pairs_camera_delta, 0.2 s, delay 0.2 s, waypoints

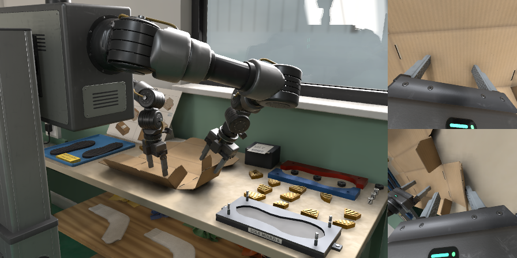R 57 124 1290, -41 75 52, 69 63 -36, 61. L -144 159 1435, 10 94 34, 60 22 -77, 99. Base. Camera 1346, 1 -97 -26

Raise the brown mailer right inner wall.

R: position x=-46 y=-46 z=+25 rotation rx=+1.5 ry=-0.8 rz=+2.0 grip=-1 | L: position x=+2 y=+7 z=+1 rotation rx=+0.0 ry=-0.3 rz=-0.2 grip=+1 | base forward=+0 left=+0 turn_left=+0.1
